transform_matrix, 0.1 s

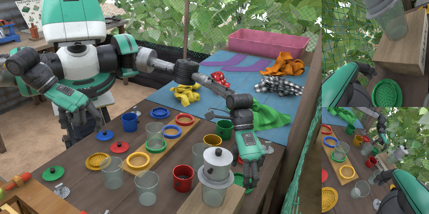R 563 -83 224, 0 0 -100, 51 86 0, 81, tips 15 -1 125, 24 95 126, 6 96 126, -10 40 66, -21 39 59. L 777 336 51, 0 -1 -100, -97 24 -1, 83, tips 15 2 125, 24 -96 125, 6 -95 125, -10 -40 66, -21 -39 59. Base. Camera 1230 -140 649, -78 36 -51, 42 91 -1
right matrix: -0.862 0.507 -0.004 0.563 0.507 0.862 0.004 -0.083 0.005 0.001 -1.000 0.224; gripper: 0.081; thumb: 0.015 -0.001 0.125; index: 0.024 0.095 0.126; middle: 0.006 0.096 0.126; ring: -0.010 0.040 0.066; little: -0.021 0.039 0.059
left matrix: -0.243 -0.970 0.003 0.777 -0.970 0.243 -0.009 0.336 0.008 -0.005 -1.000 0.051; gripper: 0.083; thumb: 0.015 0.002 0.125; index: 0.024 -0.096 0.125; middle: 0.006 -0.095 0.125; ring: -0.010 -0.040 0.066; little: -0.021 -0.039 0.059
base: 0.000 0.000 0.000

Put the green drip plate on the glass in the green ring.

right gripper: 0.082; thumb: 0.015 -0.002 0.125; index: 0.024 0.095 0.125; ring: -0.010 0.040 0.065
left matrix: -0.243 -0.970 0.004 0.778 -0.970 0.243 -0.009 0.338 0.008 -0.006 -1.000 0.042; thumb: 0.015 0.002 0.124; index: 0.024 -0.096 0.126; little: -0.021 -0.039 0.060
